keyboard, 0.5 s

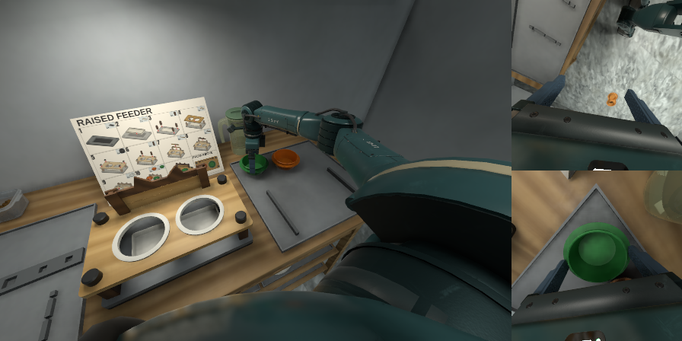R -8 478 592, 1 100 0, 7 0 100, 110. L -455 257 -158, -1 100 1, 73 1 -69, 110. Base. Head -36 42. Camera 534, 0 67 74, 100 0 0

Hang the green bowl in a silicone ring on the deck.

R> x20
